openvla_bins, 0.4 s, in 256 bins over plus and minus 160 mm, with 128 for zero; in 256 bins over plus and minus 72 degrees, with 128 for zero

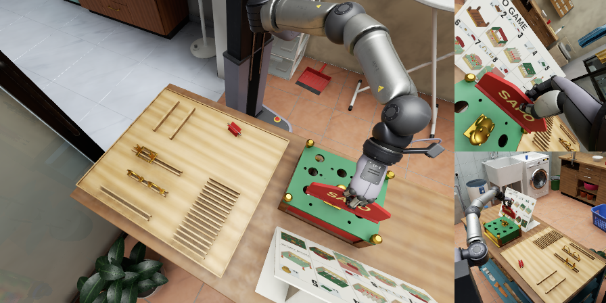R 285 103 511, 4 48 88, -47 78 -41, 3, tips 12 31 104, 19 46 106, 5 47 105, -9 36 47. Base. Camera 748, -3 -48 -88

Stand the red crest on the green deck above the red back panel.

130 142 151 128 128 128 0 129 127 128 128 128 128 128 128 128 128 128 127 128 128 128
